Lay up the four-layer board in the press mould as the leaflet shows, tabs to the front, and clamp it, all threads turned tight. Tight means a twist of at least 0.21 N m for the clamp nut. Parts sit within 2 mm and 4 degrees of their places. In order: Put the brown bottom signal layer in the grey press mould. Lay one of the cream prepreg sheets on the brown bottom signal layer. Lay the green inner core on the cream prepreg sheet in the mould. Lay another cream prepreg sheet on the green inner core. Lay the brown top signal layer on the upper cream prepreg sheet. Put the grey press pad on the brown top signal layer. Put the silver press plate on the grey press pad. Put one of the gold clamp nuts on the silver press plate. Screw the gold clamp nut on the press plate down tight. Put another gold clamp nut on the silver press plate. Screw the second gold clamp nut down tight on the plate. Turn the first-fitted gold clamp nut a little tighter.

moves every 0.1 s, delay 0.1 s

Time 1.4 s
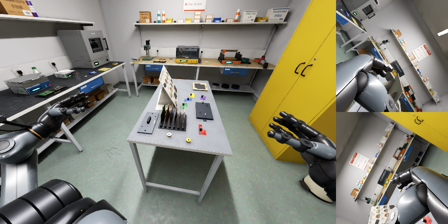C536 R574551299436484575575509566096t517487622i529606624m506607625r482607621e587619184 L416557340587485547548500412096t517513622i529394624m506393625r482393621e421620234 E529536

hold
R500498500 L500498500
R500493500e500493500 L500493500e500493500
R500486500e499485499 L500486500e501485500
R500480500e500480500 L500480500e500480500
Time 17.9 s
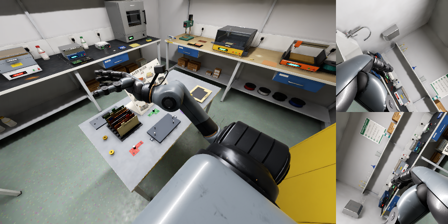C547 R450546318409484461459509591096t517487622i529606623m506607625r482607621e564614295 L364552179480485597598500520096t517513622i529394623m506393625r482393621e467615152 E456547

hold
hold
hold
hold
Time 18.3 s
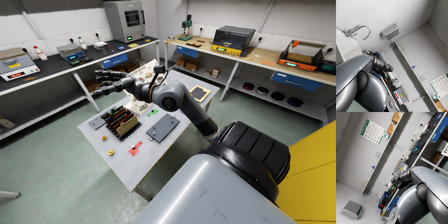C547 R450546318409484461459509591096t517487622i529606623m506607625r482607621e564614296 L364553179480485597598500520096t517513622i529394623m506393625r482393621e467615152 E456547

hold
hold
hold
hold
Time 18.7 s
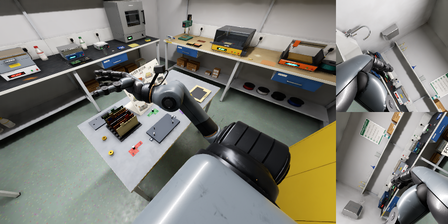C547 R450546318409484461459509591096t517487622i529606623m506607625r482607621e564614296 L364552179480485597598500520096t517513622i529394623m506393625r482393621e467615152 E456547

Rr501487501
Rr503461495
Rr505439469
Rr504447452
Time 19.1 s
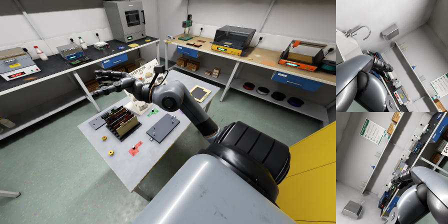C547 R450546318409484461459509591096t517487622i529606623m506607625r484581620e564614296 L364552179480485597598500520096t517513622i529394623m506393625r482393621e467615152 E456547

Rr501472452
hold
Rr500500490
Rt500501500i500499500m500499500r500500497
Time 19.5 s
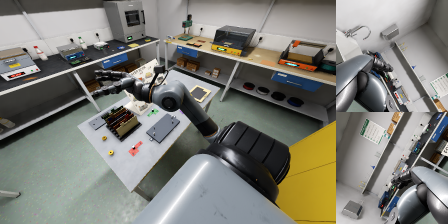C547 R450546318409484461459509591096t517487622i529606623m506607625r487540569e564614296 L364552179480485597598500520096t517513622i529394623m506393625r482393621e467615152 E456547

R500499501496498501500t500506502i499494501m500493500
R501497503490495503500t500512502i499489501m500488500
R501495504484493506500t500514502i499486501m500488500
R501494506480491507500t500511500i499487500m500488500
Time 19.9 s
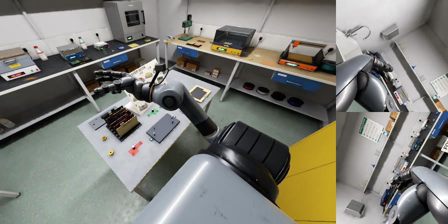C547 R450545318412477458454517587086t517495624i528597625m506598625r487540567e563615295 L364552179480485597598500520096t517513622i529394623m506393625r482393621e467615152 E456547

R501494506478489508500t500509499i499488500m500488500
R501494506476488509500t500509499i499489500m500488500
R502493505476488509500t500512500i499488500m500488500
R501493505476489508500t500513500i499488500m500488500e483509491
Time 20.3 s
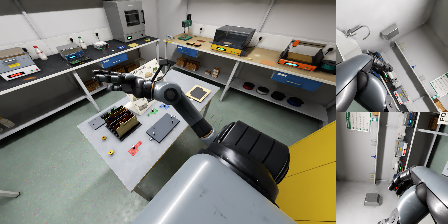C547 R451541321424451457437538568059t517508623i527582625m506584625r487540567e558618293 L364552179480485597598500520096t517513622i529394623m506393625r482393621e467615152 E456547

R501493505476489508500t500511500i499488500m500488500
R501493504476488509500t500510500i499488500m500488500
R501493504476488509500t500509500m500488500
R501493505475489508500t500509500i499494500m500495500
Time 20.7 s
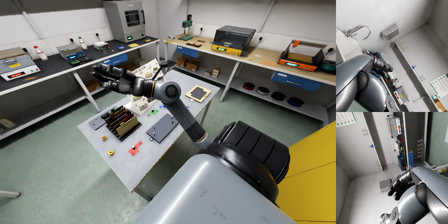C547 R452537323439428467422549539031t517521624i525568625m506569625r487540567e551621289 L364552179480485597598500520096t517513622i529394623m506393625r482393621e467615152 E456547

R500493506475489508500t500509500i500496500m500495500
R500494506476489508500t500504499i500495499m500497499r500500499
R499496507476489508500t500499500i500499500m500499500
R498497509475489508500t500502500m500499500e494502495
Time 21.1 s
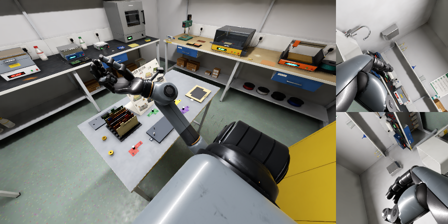C547 R453534327453413488412547505016t517529623i525562624m506563624r487540567e545623285 L364552179480485597598500520096t517513622i529394623m506393625r482393621e467615152 E456547

R497499510475489508500t501510498i500496499m500495499r500500499e498500498
R497500512475490507500t499500500i500501500m500499500e494501496
R496502515475490506500t499500500i500501500r500500501e496501499
R494504516475490506500t499497501r500500501e498500503
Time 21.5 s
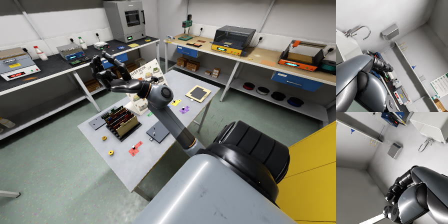C547 R452533333463408516409532474011t517533623i525561624m506561624r487540566e543623285 L364552179480485597598500520096t517513622i529394623m506393625r482393621e467615152 E456547

R492506519474491506500e494501501
R491509522474491506500e492500501
R490511524474491505500e496498506
R488514526474491504500e496498508
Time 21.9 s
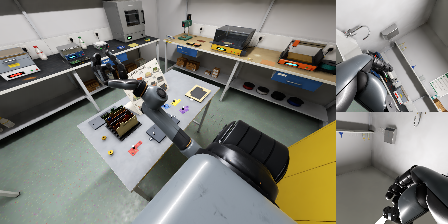C547 R449537343466417545413509452015t516531623i525563625m506562624r487540567e541623286 L364552179480485597598500520096t517513622i529394623m506393625r482393621e467615152 E456547

R486516527474492504500
R485518526473492503500
R484519524473492502500
R483521523473493502500
